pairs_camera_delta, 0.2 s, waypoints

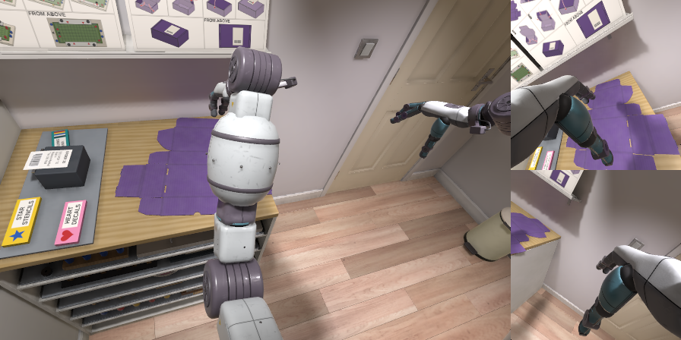R 499 -111 838, -25 51 82, -39 -83 40, 119, tips 21 -14 152, 30 130 154, 6 130 155. L -71 -126 728, -14 65 74, 49 70 -52, 119, tips 21 13 152, 30 -130 154, 6 -130 154. Base. Camera 1630, 14 -66 -74

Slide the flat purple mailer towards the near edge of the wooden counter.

R: position x=-1 y=-5 z=+6 rotation rx=+3.0 ry=-0.3 rz=+4.0 | L: position x=+0 y=+0 z=+0 | base forward=+0 left=+0 turn_left=+0.0
